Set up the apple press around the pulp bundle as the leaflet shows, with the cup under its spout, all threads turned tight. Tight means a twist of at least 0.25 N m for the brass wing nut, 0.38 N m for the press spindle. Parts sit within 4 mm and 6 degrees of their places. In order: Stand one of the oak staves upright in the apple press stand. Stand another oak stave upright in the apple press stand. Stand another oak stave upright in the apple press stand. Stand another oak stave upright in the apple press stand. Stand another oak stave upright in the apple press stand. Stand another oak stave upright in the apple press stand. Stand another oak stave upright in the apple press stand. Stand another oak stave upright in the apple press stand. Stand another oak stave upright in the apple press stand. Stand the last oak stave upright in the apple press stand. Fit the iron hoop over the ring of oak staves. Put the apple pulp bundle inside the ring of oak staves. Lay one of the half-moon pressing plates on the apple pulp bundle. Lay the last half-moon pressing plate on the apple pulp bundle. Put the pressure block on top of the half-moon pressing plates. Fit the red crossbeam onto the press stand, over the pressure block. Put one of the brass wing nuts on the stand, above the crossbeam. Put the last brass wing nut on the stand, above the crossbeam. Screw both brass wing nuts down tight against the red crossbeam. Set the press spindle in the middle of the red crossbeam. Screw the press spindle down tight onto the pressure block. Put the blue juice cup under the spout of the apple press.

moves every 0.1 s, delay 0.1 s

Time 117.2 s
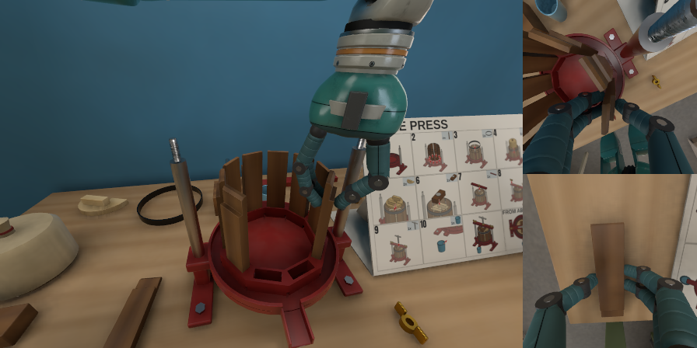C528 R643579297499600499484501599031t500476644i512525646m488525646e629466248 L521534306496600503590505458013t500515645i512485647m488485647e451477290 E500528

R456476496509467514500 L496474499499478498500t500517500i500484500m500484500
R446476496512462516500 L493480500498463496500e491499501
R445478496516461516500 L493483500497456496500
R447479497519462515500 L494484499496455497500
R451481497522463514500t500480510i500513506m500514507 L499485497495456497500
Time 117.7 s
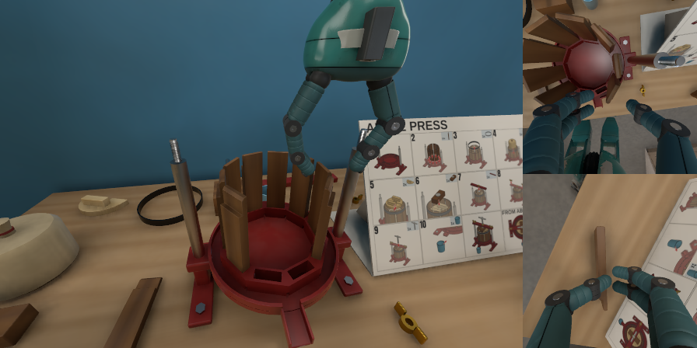C528 R619566296471595510434472569000t500499635i512507640m488506640e634459235 L519521305500600500600500506046t500532645i512469647m488469646e447473291 E500528

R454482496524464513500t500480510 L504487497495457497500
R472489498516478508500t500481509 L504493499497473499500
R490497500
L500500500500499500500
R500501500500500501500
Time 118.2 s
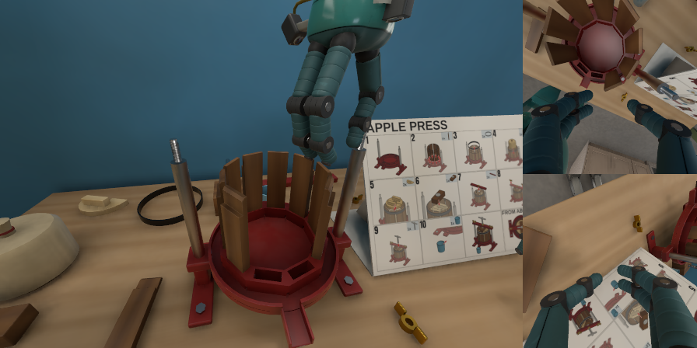C528 R600558295449584519418446520022t500480645i512519646m488519647e636459229 L519516304505600495581499559048t500533645i512468647m488468646e446472291 E500528

hold
hold
R513504496493507492500t500494500i500506501m500506500 L500500500
R527508492486515484500t500486500i500515501m500514500
R534509490484520480500t500486500i500515500m500514500
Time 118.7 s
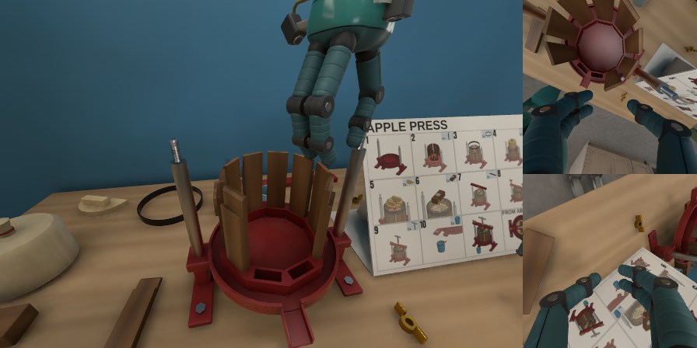C528 R602560294453587517417450526026t500478646i512520646m488521647e636458229 L519516304505600495581499559048t500533645i512468647m488468646e446472291 E500528

R536511489484523478500
R535511491486522477500
R529509493489518480500e496498512
R521506495494514486500e496499512
R511503498497507493500
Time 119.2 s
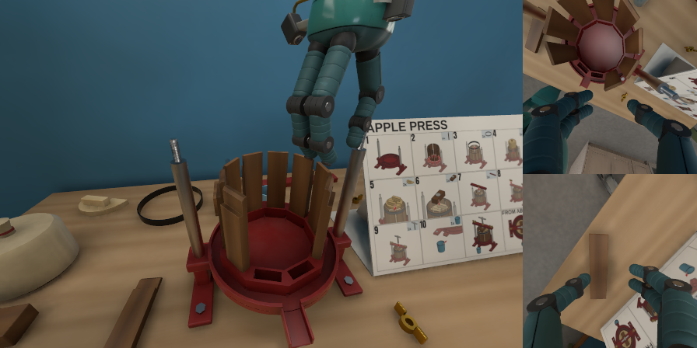C528 R621565288493600502424494564053t500464646i512535647m488534647e634456233 L519516304505600495581499559048t500533645i512468647m488468646e446472291 E500528

hold
R500500500
hold
R500503499
R500510499499501500500
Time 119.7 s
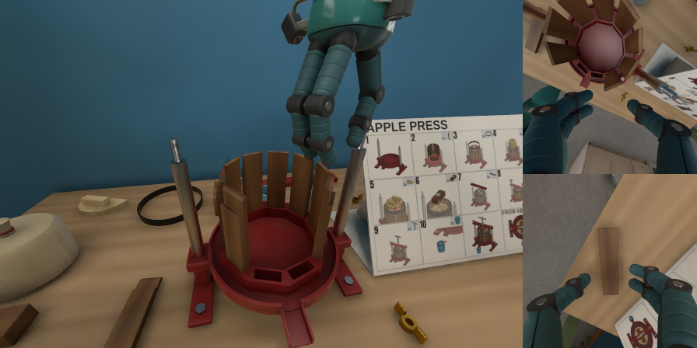C528 R624566288499600499427500569054t500464646i512535646m488535647e634455235 L519516304505600495581499559048t500533645i512468647m488468646e446472291 E500528

R501517500499501501500
R501523500498501501500
R501525500
R500523500499500501500
R500518500
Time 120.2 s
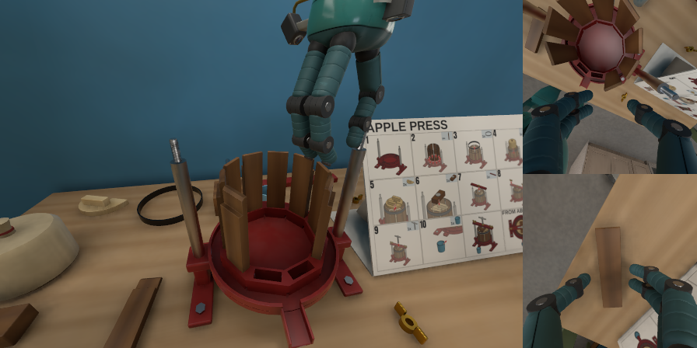C528 R624576287498600497429501570054t500464646i512535646m488535647e632461240 L519516304505600495581499559048t500533645i512468647m488468646e446472291 E500528

R500513500
R500508500
hold
R500501500
hold
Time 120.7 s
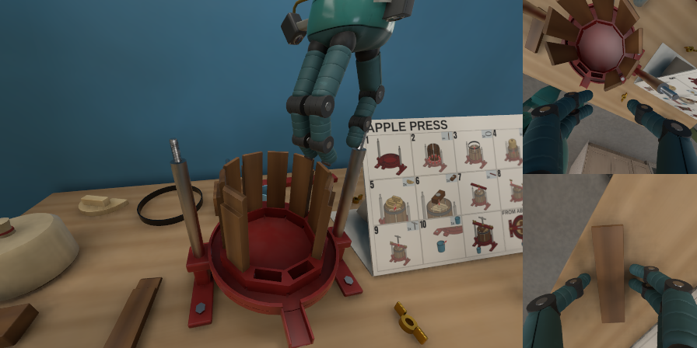C528 R624582287497600497428501570054t500464646i512535646m488535647e632465243 L519516304505600495581499559048t500533645i512468647m488468646e446472291 E500528

hold
Rt500506500i500494500m500494500
Rt500512500i500488500m500488500
Rt500512500i500488500m500488500
Rt500505500i500496500m500496500
Rt500510497i500493498m500493498
Rt500522491i500484495m500483494
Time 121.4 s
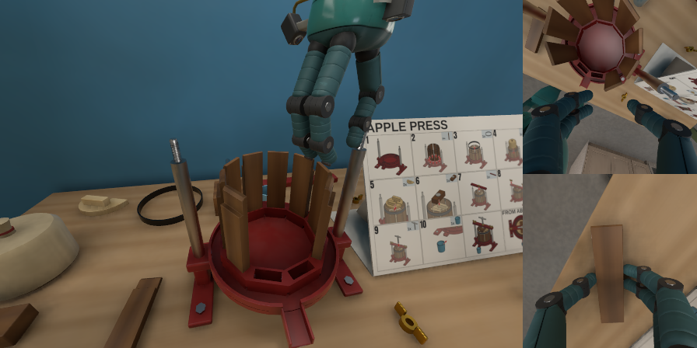C528 R624582287497600497428500570035t500474646i512526647m488526647e632465243 L519516304505600495581499559048t500533645i512468647m488468646e446472291 E500528

Rt500532484i500475491m500474490
Rt500531485
R500497500i500474490m500474490 L502497498500501499500
R500490500 L509488494498504497500
R496482500500497502500 L516478489497509494500
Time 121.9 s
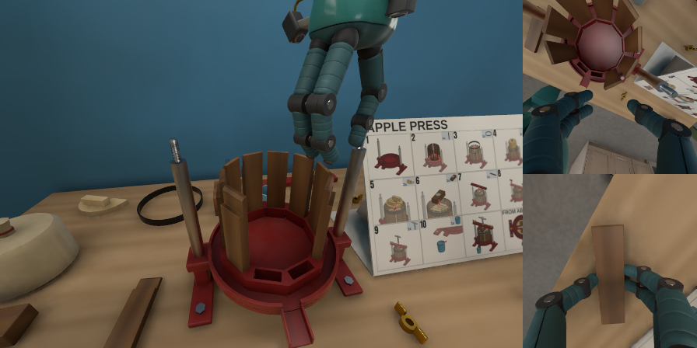C528 R624581287498600497428501570031t500477644i512525646m488525646e632464243 L520515303506600495581498558048t500533645i512468647m488468646e446472291 E500528

R486474500499487507500 L523469483496513491500
R475469499499477513500 L528463480496515489500
R465465499500469519500 L529461479496515488500
R459464498501465523500 L526465481496514488500
R457465498504464525500 L519474486497510491500
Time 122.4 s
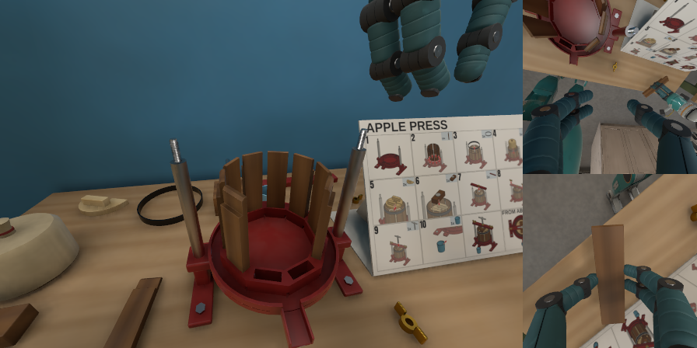C528 R611565287477597492409482538031t500477644i512525646m488525646e633459237 L534496293522596484592485537048t500533645i512468647m488468646e452466291 E500528

R459467498507464525500 L512484492499506494500
R462469498511466526500 L506493496500503497500
R463470498513468528500
R463470498515469528500 L500500500
R461469499518471528500
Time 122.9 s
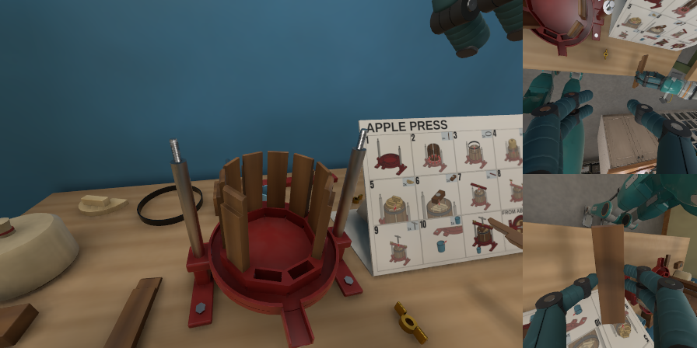C528 R588547286441579482426439473031t500477644i512525646m488525646e634458235 L539490290528594481593479529048t500533645i512468647m488468646e456464290 E500528

R460469499520473529500
R460469498522475530500e498505507
R460468498524478530500
R459468498526481530500
R458469497527484531500
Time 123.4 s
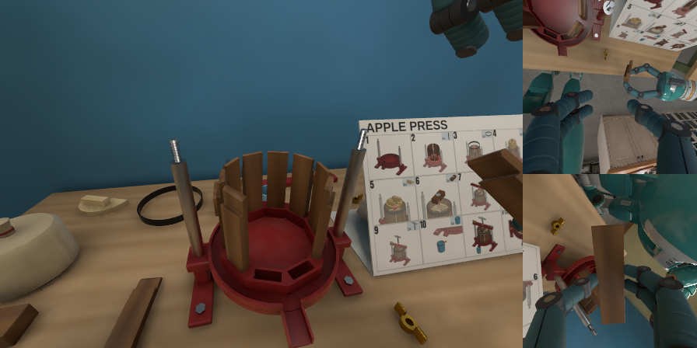C528 R566528285416548475488438423031t500477644i512525646m488525646e633461238 L539490290528594481593479529048t500533645i512468647m488468646e456464290 E500528

R462470498526488529500
R472478499520492522500
R483487499513496514500
R492494499
R498498500501500502500
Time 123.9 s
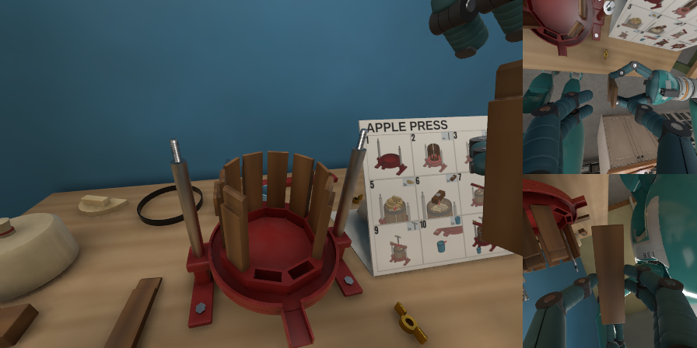C528 R550516284406521472521472406031t500477644i512525646m488525646e633467240 L539490290528594481593479529048t500533645i512468647m488468646e456464290 E500528

hold
hold
L502504499499500501500t500495500i500506499m500505500
L505509497499500502500
L507515496499500502500t500495500i500505500m500505500
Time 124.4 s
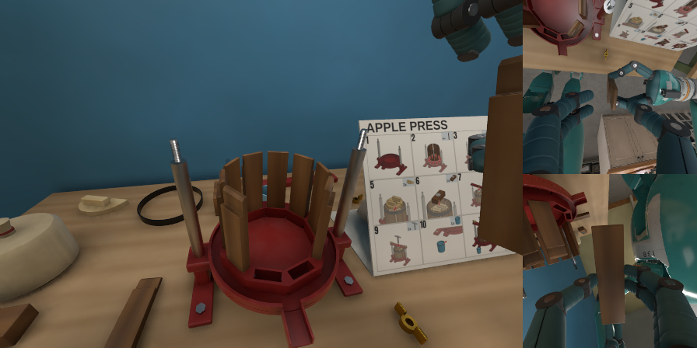C528 R550515284406521473521472406031t500477644i512525646m488525646e633468240 L539491290527594480593480529043t500531645i512471647m488470646e456464290 E500528

L508518496499500502500t500495500i500505500m500505500
L507519496t500495500i500504500m500505500
L506518495t500495500i500505500m500505500
L504514496t500495500i500505500m500505500
L502509498t500495500i500505500m500505500
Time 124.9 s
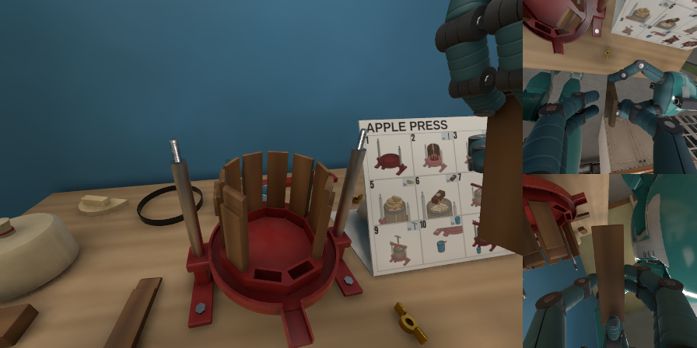C528 R550516284406521473521472406031t500477644i512525646m488525646e633468240 L543501287524595479594482529029t500523645i512478646m488478646e459469289 E500528

Lt500495500i500505500m500505500
L500502500t500495500i500505500m500505500
Lt500495500i500505500m500505500
L500500500t500496500i500505500m500505500
Lt500495500i500505500m500505500
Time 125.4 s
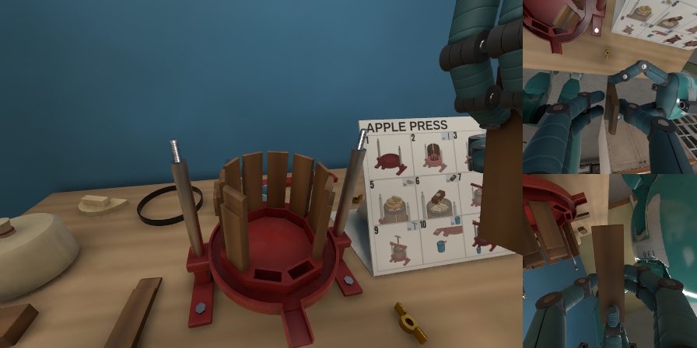C528 R550515284406521473521472406031t500477644i512525646m488525646e633468240 L543503287525595479594482530014t500516645i512485647m488485646e459470289 E500528

Lt500501500i500505500m500505500
Lt500495498i500504499m500504499
Lt500482491i500512494m500513494
Rt500523491i500480493m500479493 Lt500471484i500520490m500520490
R500501500500499500500t500508498i500493499m500493499 Lt500469482i500523488m500523488
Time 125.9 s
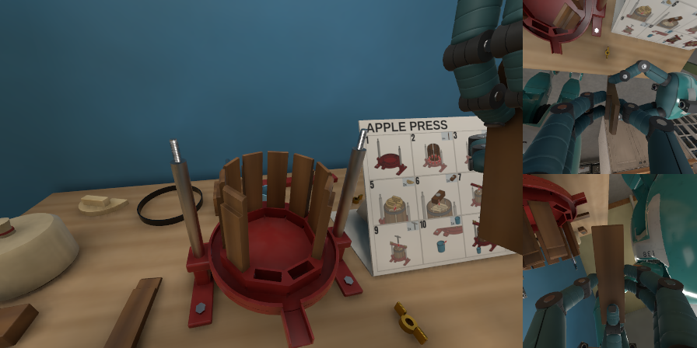C528 R550515284406521473521472406031t500477644i512525646m488525646e633468240 L543503287525595479594482529009t500514645i512489646m488488646e459470289 E500528

R501500500t500499500i500501500m500501500 L499501501500499501500m500523488
R508498502t500498500i500502500m500502500 L493506502498489504500
R517496505501501499500t500498500i500503500m500503500 L485511504497477507500
R521495506502501493500t500496500i500504500m500505500 L477517506496466511500e483509503
R519494506504500484500t500491500i500507500m500508500 L473520506495459513500
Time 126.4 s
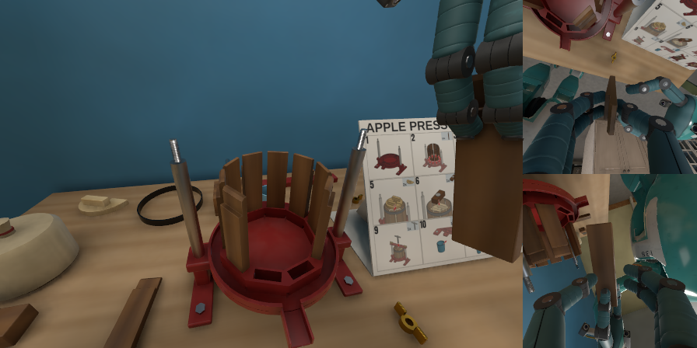C528 R555515285406523473521473406037t500473645i512528646m488528647e633467240 L539506288522596482585491552007t500513644i512489646m488488646e457471289 E500528

R510494503509499471500i500507500 L468521506495455513500
R501495500512499460500 L464520507496453513500
R497496498513500456500t500497500 L464519507498453512500
R496497498514500455500 L467519508499453511500
R496498499514500455500 L473522510499454510500
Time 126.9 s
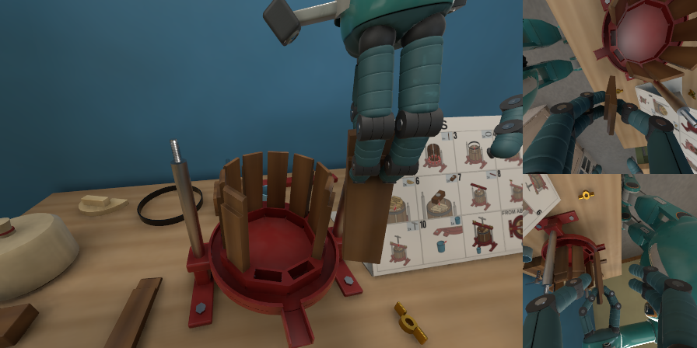C528 R559513286441579481507482402053t500465645i512535646m488535646e633453235 L521518292511599490515508598007t500513644i512489646m488488646e444475291 E500528

R497499501513500456500e482485535 L480525511500455509500
R498499502511501466500 L488522509501465507500
R499499501507501478500 L494515506501478505500
R500500499503500489500 L498507503501489502500
hold
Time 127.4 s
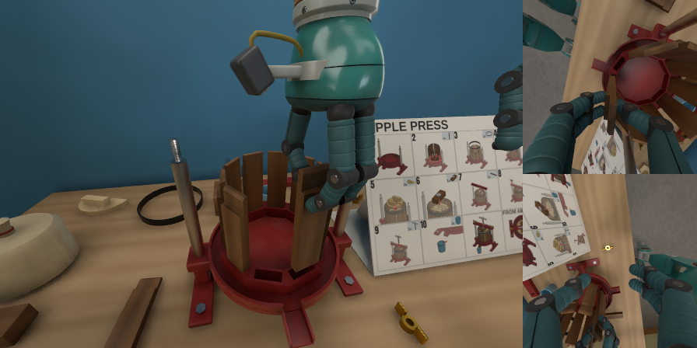C528 R558513286498600499501499400053t500464645i512535646m488535646e625446249 L512528297503600495453506588007t500513644i512489646m488488646e438479291 E500528

R500500500 L500500500500500500500
hold
hold
L500502500500498500500
L500505500500497500500
L500507500
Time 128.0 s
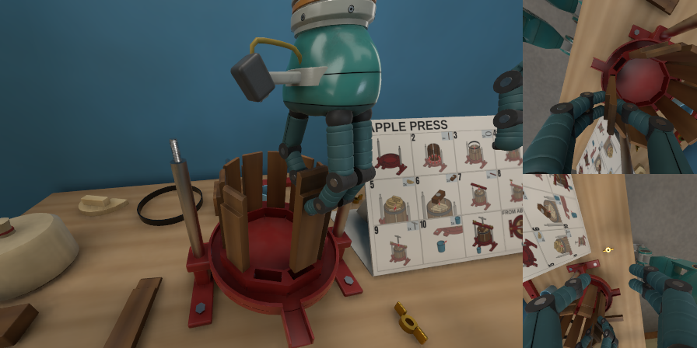C528 R558513286499600499502499400053t500464645i512535646m488535646e624446251 L512529297503600495450505587007t500513644i512489646m488488646e438479291 E500528

L500508500
L500508500
L500507500
L500504500
hold
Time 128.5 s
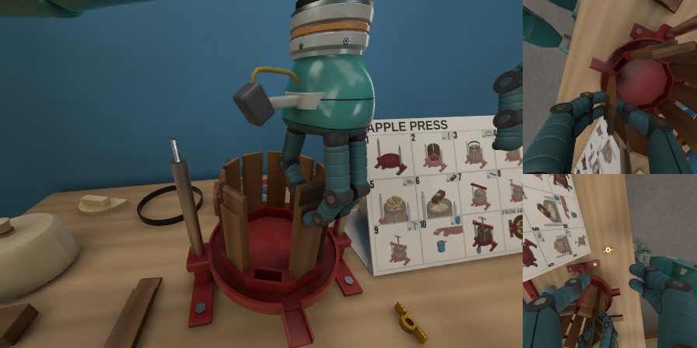C528 R558513286499600499502499400053t500464645i512535646m488535646e624446251 L512533297503600495450505586007t500513644i512489646m488488646e437481290 E500528

Lt500472483i500524487m500524487
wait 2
L500502500
L500505500500500501500
L501509500
L501510500
L500508499
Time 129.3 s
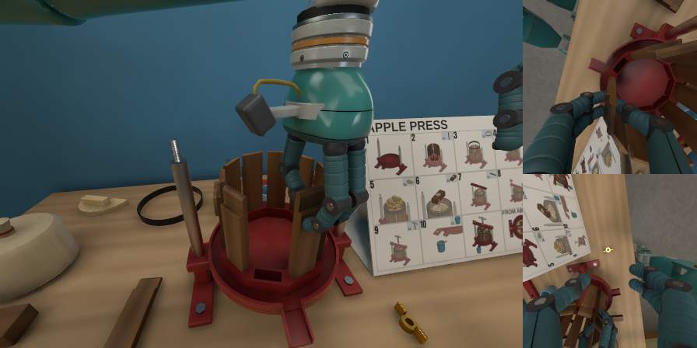C528 R558513286499600499502499400053t500464645i512535646m488535646e624446251 L512536297502600495450505586007t500513644i512489646m488488646e438483290 E500528

L500505499
hold
L500501500500499501500
hold
L500501500500500500500t500472484
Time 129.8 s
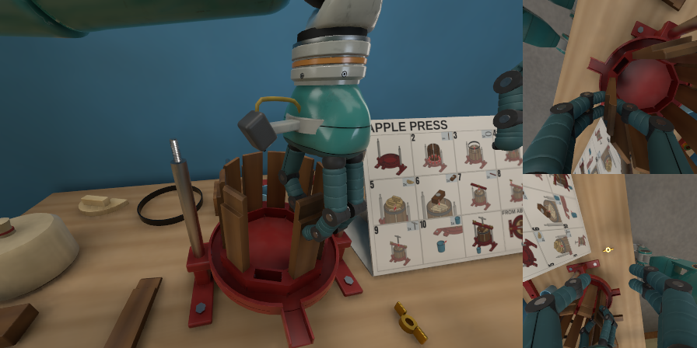C528 R558513286499600499502499400053t500464645i512535646m488535646e624446251 L512538297502600495449505586007t500513644i512489646m488488646e438484290 E500528

Lt500479489i500519491m500519491
Lt500492497i500507497m500507497
L500501500500499500500t500501500i500499500m500499500
Lt500502500i500498500m500498500
L500500500500501500500t500503500i500497500m500497500
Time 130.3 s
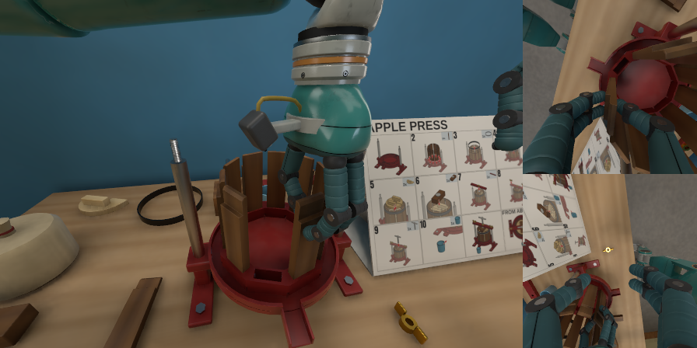C528 R558513286499600499502499400053t500464645i512535646m488535646e624446251 L512538297502600496448505586011t500515645i512487647m488486647e438484290 E500528

L500492500t500503500i500496500m500496500
L499481500500501500500t500513500i500487500m500488500
L495472498500504500500t500520501i500480500m500481500
L488468493501509500500t500516501e490487501
L473472481501521500500
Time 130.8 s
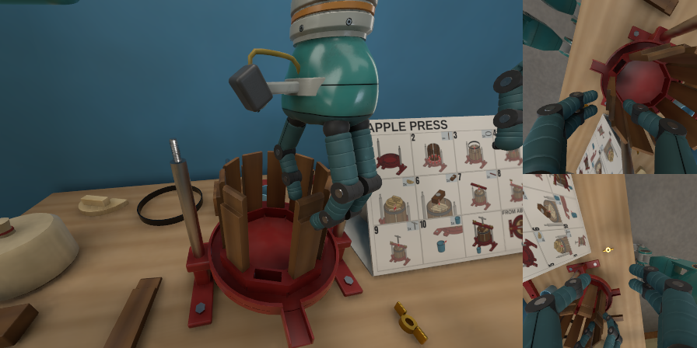C528 R558513286499600499502499400053t500464645i512535646m488535646e624446251 L511529296502600496453504588042t500531645i512472647m488471647e437480291 E500528

L459481470501534500500e460484498
L454498466501539500500e455486495
L455515466501540500500e456500490
L449536475500540500500e448517482
L442552486500540500500
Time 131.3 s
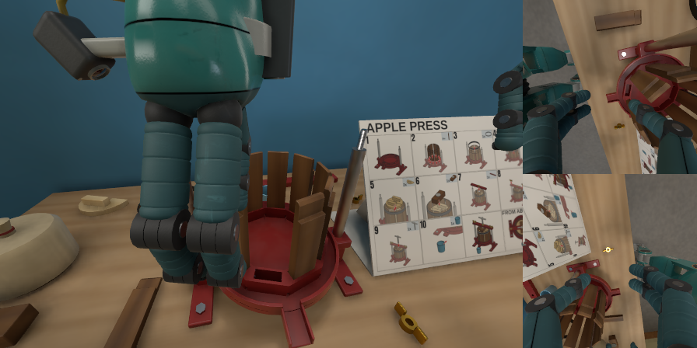C528 R558513286499600499502499400053t500464645i512535646m488535646e624446251 L489527280501600499517501599053t500536646i512465647m488465647e418475288 E500528

L450548496500539500500
L462535504500540500500
L467531510501540500500e469509478
L466533513501540500500
L461537515501540500500
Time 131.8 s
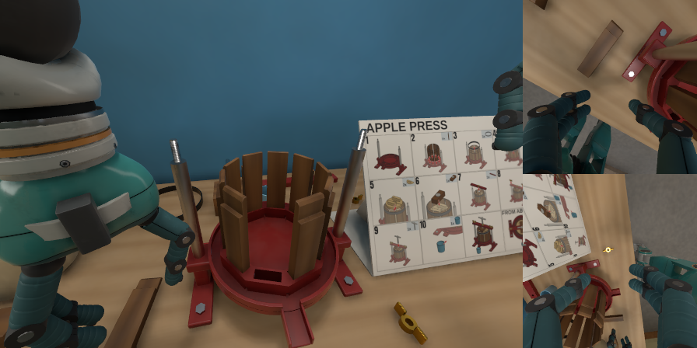C528 R558513286499600499502499400053t500464645i512535646m488535646e624446251 L464550281499600499580501561054t500536646i512465647m488465647e393484275 E500528

L460537517501539500500
L469529513501530500500
L480518509501519500500
L490509505501510500500
hold
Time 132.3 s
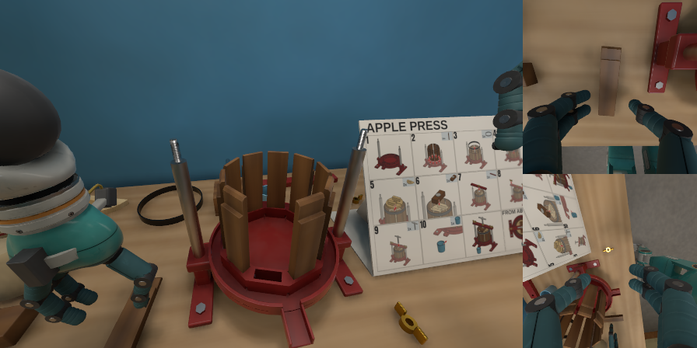C528 R558513286499600499502499400053t500464645i512535646m488535646e624446251 L448565288499600500599501510054t500536646i512465647m488465647e382485265 E500528

L500500500
hold
L500501500
L500508500
L500516500
L499522500499500501500
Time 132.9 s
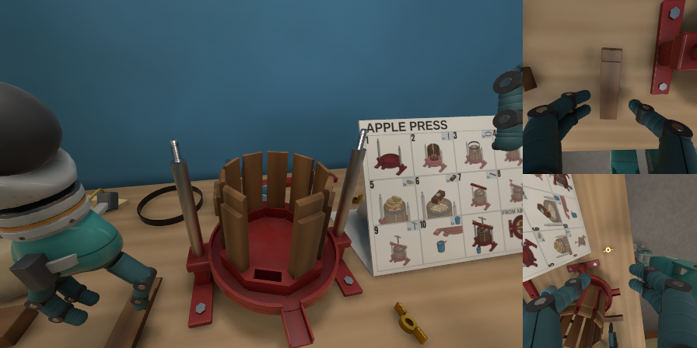C528 R558513286499600499502499400053t500464645i512535646m488535646e624446251 L447568288499600501600501509054t500536646i512465647m488465647e381486265 E500528

L499525501
L500524500
L500520500
L500514500
L499509500
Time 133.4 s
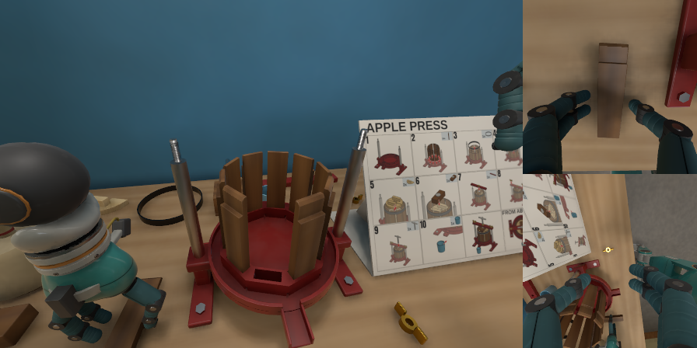C528 R558513286499600499502499400053t500464645i512535646m488535646e624446251 L447580288498600499600502509054t500536646i512465647m488465647e384493264 E500528

L500504500
hold
L500501500
Lt500501500
Rt500503500i500497500m500497500 Lt500496500i500504500m500504500
Rt500506500i500495500m500495500 Lt500488500i500512500m500512500
Rt500502500i500498500m500498500
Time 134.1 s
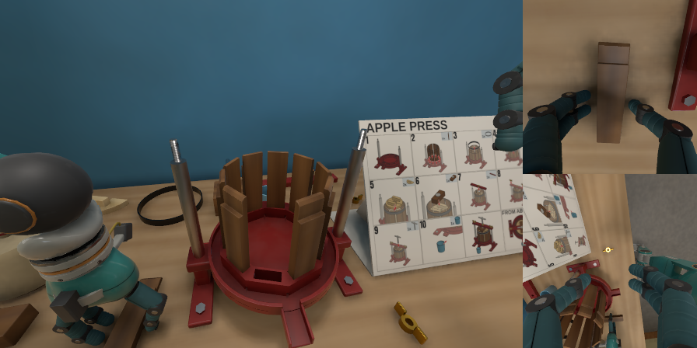C528 R558513286499600499502499400051t500465645i512534646m488534647e624446251 L447581288498600500600502509050t500534646i512467647m488467647e384494264 E500528

Rt500507499i500494499m500494499 Lt500489500i500511500m500512500
Rt500499500i500501500m500501500 Lt500488496i500508498m500509498
Ri500501500m500501500 Lt500476490i500517494m500517494
R497500500500502500500t500497501 L499500500t500468484i500523490m500523490
R485498501498508500500 L500493499t500469485i500523491m500523491
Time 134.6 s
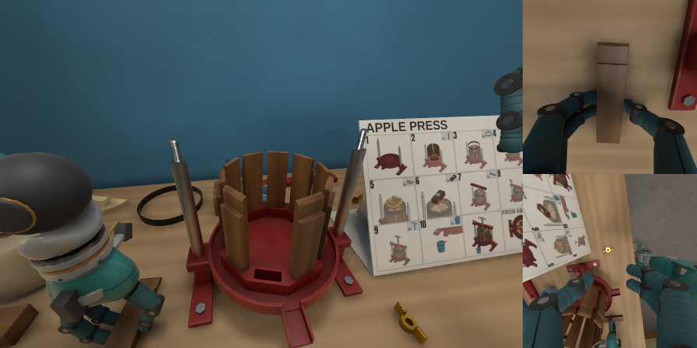C528 R558513286499600499501499400046t500468645i512531646m488531646e624446251 L447581288498600500600502509032t500525645i512476646m488476646e384494264 E500528

R470497502496516501500 L501482499500501498500t500468485i500525490m500525490e494486500
R455496503494524502500 L502469497502509489500i500526490m500526490e481474489
R445495504492529502500 L504458492504518480500
R444495503491530501500 L505455489507524474500
R448496502492528500500 L506456488509526471500
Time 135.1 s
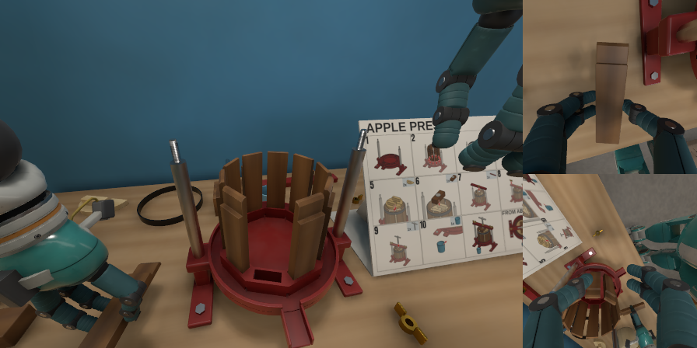C528 R537511288495599489463488408047t500467645i512532646m488532646e612446266 L449566286519598502598481491031t500524645i512475646m488476646e376485259 E500528

R454497502493525500500 L507461489511523473500
R460497502493522500500 L506469492513519476500
R464497502493521499500e471496516 L505475493513517478500
R463497503493521499500e469495514 L510475496515517478500e490499474
R459497503492522498500 L520474498518517476500e492517476
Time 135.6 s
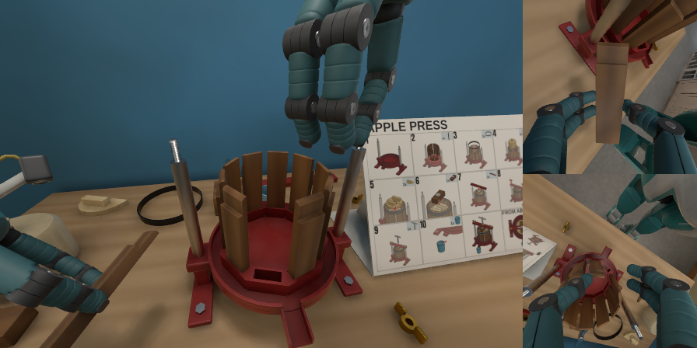C528 R513509289490597479426478436047t500467645i512532646m488532646e592445280 L454548280562578506568449448031t500524645i512475646m488476646e363470239 E500528

R457496503492523498500 L525475499520516475500e495529480
R455497503491523497500 L526479501523514475500
R453496503491524496500 L526481503525512474500
R457496502492522496500 L522482504523510477500
R467497501493517497500 L518485503519507482500
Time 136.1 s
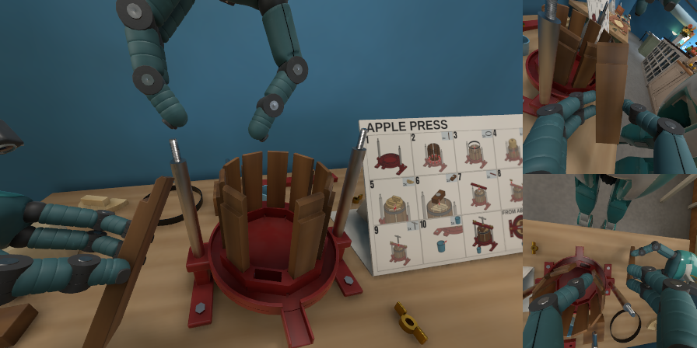C528 R488507290485594469405477478047t500467645i512532646m488532646e571444287 L468534281592538508526456414031t500524645i512475646m488476646e362488228 E500528

R480499501496510498500 L513489502513503488500
R491499501498504500500 L507495500
hold
hold
hold
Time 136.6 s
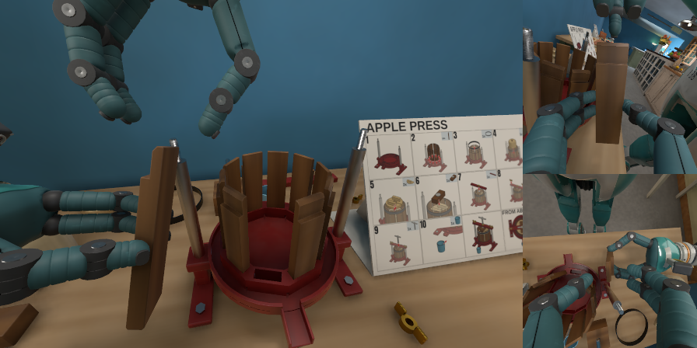C528 R480506291483592465403478492047t500467645i512532646m488532646e562445288 L473530281597523509516467407031t500524645i512475646m488476646e365502224 E500528

R499506498500501500500t500505500i500496500m500495500
R498511496
R497516495500501499500t500505500i500496500
R496518494499501499500t500505500i500496500m500496500
R496520493t500505500i500496500m500496500
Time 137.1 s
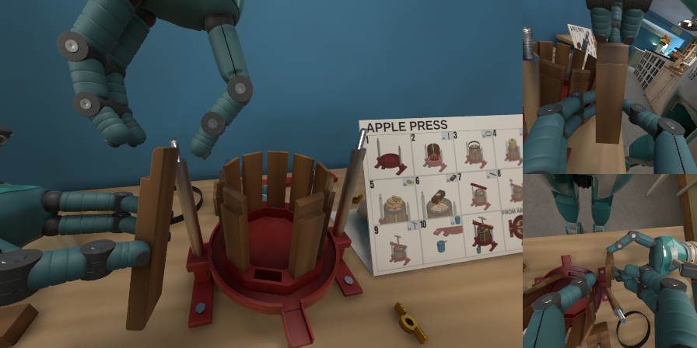C528 R479512289483592465402479493038t500472646i512528646m488527646e561446288 L472530281597523509516467407031t500524645i512475646m488476646e365502224 E500528

R497519493500501500500t500505500i500496500m500496500
R497515495t500505500i500496500m500496500
R498509497t500505500i500496500m500496500
R500505498t500505500i500496500m500496500
Rt500505500i500496500m500496500
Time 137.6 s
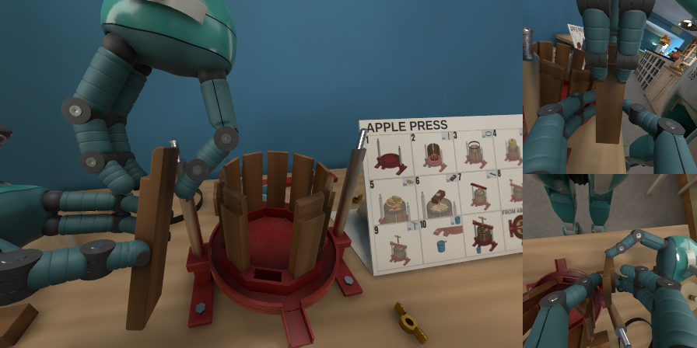C528 R478519286482592465402479494024t500480645i512522646m488521646e560450289 L473530281597523509516467407031t500524645i512475646m488476646e365502224 E500528

R500500500t500505500i500496500m500496500 Lt500469486
Rt500505500i500496500m500496500
Rt500505500i500496500m500496500
Rt500505500i500496500m500496500
Rt500499500i500496501m500496501
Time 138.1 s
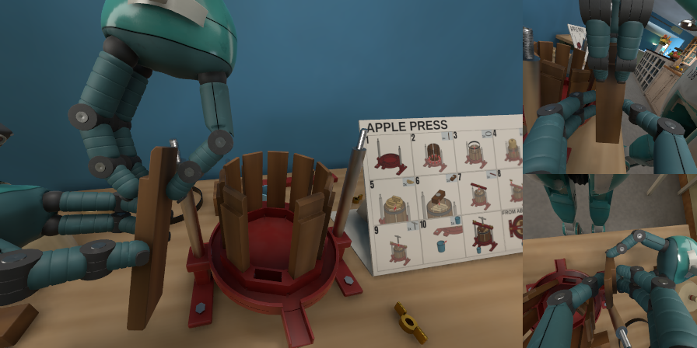C528 R478520286482592465402479495012t500487646i512516646m488516646e560451289 L472530281597523509516467407031t500524645i512475646m488476646e365502224 E500528

Rt500501499i500501500m500499500
Rt500514494i500492497m500492496 Lt500476491i500520493m500520493
Rt500526487i500484493m500483492 Lt500492497i500507498m500507498
R501500500501498500500t500532480i500477488m500476488 L499500500t500501500i500499500m500499500e501504496
R508502497504490502500t500530481 L491498499t500502500i500498500m500498500e500504489
